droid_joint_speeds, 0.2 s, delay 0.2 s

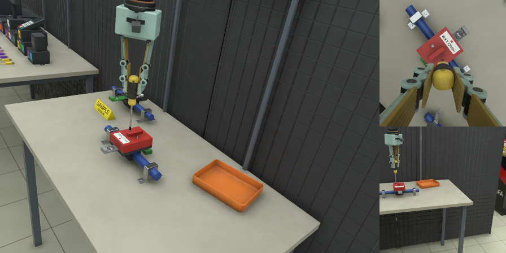R joints 30 51 58 0 71 107, 892 -492 271, 0 0 -100, -69 72 0, 32. Torso joints 157. Base. Camera 367 -1287 651, 63 62 -47, 75 -65 16

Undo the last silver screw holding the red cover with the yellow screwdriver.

[0.00, -0.01, 0.01, 0.01, -0.01, -1.52, 1.00, 0.000, 0.000, 0.000, 0.00]
